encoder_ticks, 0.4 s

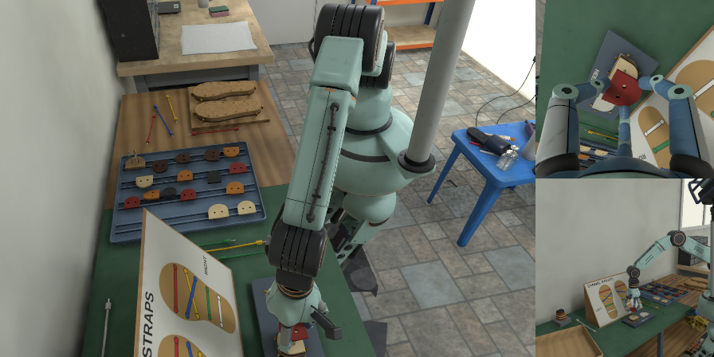R joints -55 51 78 -5 48 60, 336 503 101, -1 2 -100, 100 -3 -1, 46, tips 0 -31 146, 26 15 146, -26 15 146. Torso joints 311. Base. Camera 460 800 797, -18 -70 -69, -97 24 0
1421,2625,2930,1996,2599,2729,46,0,-31,146,26,15,146,-26,15,146,311,0,0,2048

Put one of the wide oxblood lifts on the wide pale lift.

1421,2642,2930,1987,2580,2747,31,0,-12,138,4,1,135,-5,2,135,311,0,0,2048
